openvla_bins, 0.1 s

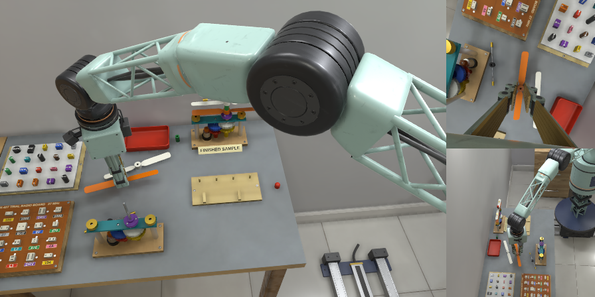R -283 79 992, -2 63 78, -32 -74 59, 18. Base. Camera 879, 1 -63 -78

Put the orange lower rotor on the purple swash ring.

132 126 110 127 131 131 0 128 128 128
